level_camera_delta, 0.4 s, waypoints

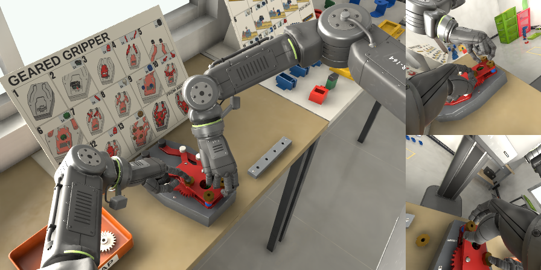R 51 626 463, 0 100 0, 40 0 -92, 26, tips 13 20 105, 20 59 105, 5 59 105, -8 34 55, -18 33 50. L -67 636 439, 36 93 -5, -68 22 -69, 0, tips 27 -65 79, 24 -92 102, 4 -33 54, -8 -31 50, -19 -31 46. Base. Camera 701, 1 72 69, 100 -1 0

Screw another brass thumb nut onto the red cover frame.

R500500500500526500489t500508499i500495500m500495499r500500500l501500499 L500504500499500502500t500500500i497509503m500500500r500500499l501500500 B500500500
